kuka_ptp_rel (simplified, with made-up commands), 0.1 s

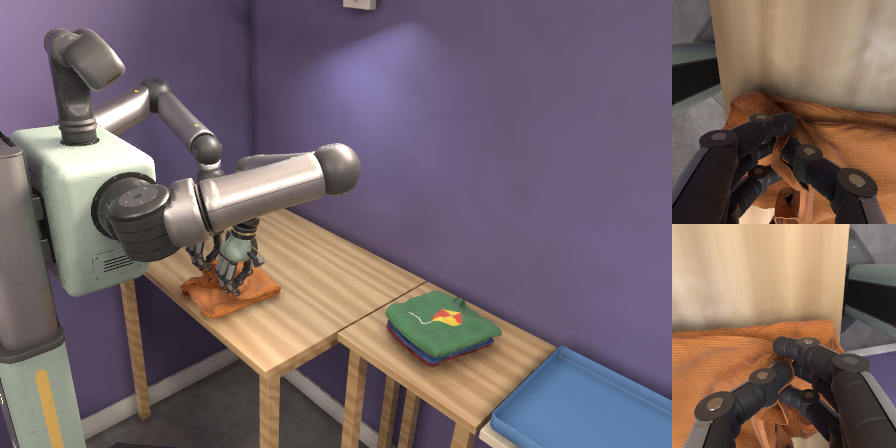R joints 105 26 -110 127 -65 12 9, 346 -64 68, -17 8 -98, -99 -2 17, 0, tips 0 -3 143, 23 0 144, 0 14 149, -23 0 144. L joints 106 28 -111 128 -65 12 9, 348 78 68, -18 -8 -98, 98 -1 -18, 0, tips 0 6 144, 23 0 144, 0 -12 148, -23 -1 144. Torso joints 674. Base. Camera -255 -1026 788, 64 64 -43, 73 -68 6

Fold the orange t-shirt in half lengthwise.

R: PTP_REL {A1 -0.22, A2 -0.07, A3 -0.07, A4 0.12, A5 0.08, A6 -0.32, A7 0.14}
L: PTP_REL {A1 -0.10, A2 -0.15, A3 -0.11, A4 0.41, A5 -0.03, A6 -0.73, A7 0.44}
L: GRIP(0.0)
